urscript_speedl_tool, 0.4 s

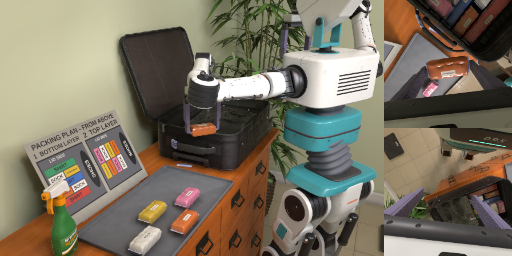R 444 235 1544, 0 100 0, -86 0 -51, 128. L 40 479 1292, 0 100 0, 94 0 35, 111. Base. Camera 687, 0 35 94, 100 0 0

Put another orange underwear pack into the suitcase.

speedl(in_tool([0.000, 0.000, 0.000, 0.00, 0.00, 0.00]), a=5) # right
rq_move(0) # right
speedl(in_tool([0.219, 0.077, -0.003, 0.01, 0.00, 0.66]), a=5) # left
rq_move(53) # left
set_base([0.000, 0.000, 0.000])
